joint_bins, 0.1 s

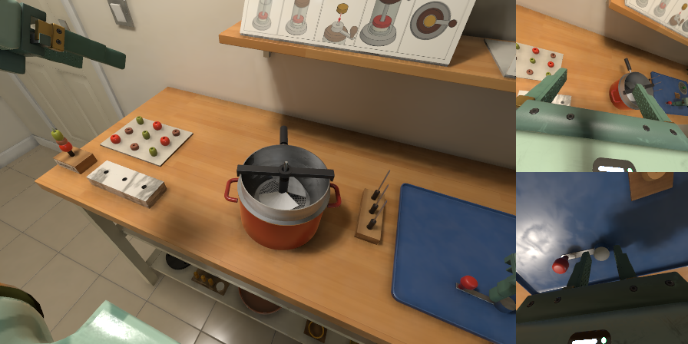R joints 79 63 -90 106 -129 93 20, 438 -336 913, -1 0 -100, -9 -100 0, 38. L joints -1 68 58 134 -124 111 -6, 371 403 1245, 77 -22 -60, -11 -97 21, 110. Torso joints 356. Base. Camera 133 32 1393, 63 27 -73, 40 -92 0

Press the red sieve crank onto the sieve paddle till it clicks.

126 128 128 127 128 125 129 88 128 128 128 128 128 128 128 255 128 128 128 128
